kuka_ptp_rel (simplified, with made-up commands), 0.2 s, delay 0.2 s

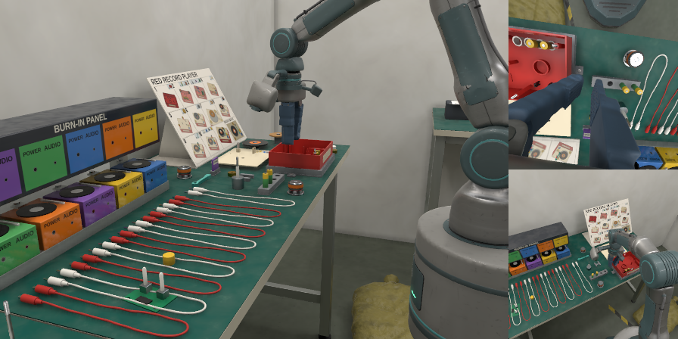R joints 19 17 104 1 60 -5, 500 -163 114, -1 1 -100, 25 97 1, 18. Torso joints 18. Base. Camera 272 995 382, 26 -92 -29, -96 -27 -1

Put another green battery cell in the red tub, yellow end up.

PTP_REL {A1 -3.48, A2 1.74, A3 -0.44, A4 0.05, A5 -1.41, A6 3.42}
